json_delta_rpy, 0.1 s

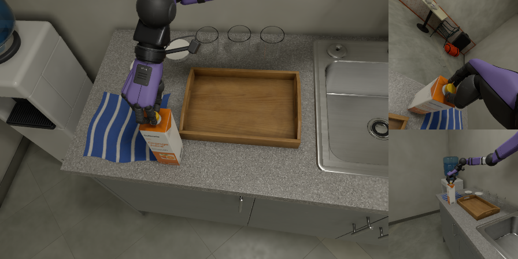R 602 262 1156, 9 8 -99, 21 97 9, 20, tips 14 28 122, 23 63 123, 6 64 123, -8 28 64, -17 31 56. Base. Camera 396 590 1727, 16 -45 -88, -99 -13 -11

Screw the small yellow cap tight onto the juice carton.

{"arm": {"position": {"x": 0.6, "y": 0.6, "z": -0.7}, "rotation": {"roll": -0.8, "pitch": 1.1, "yaw": 0.0}, "grip": 0.06}}
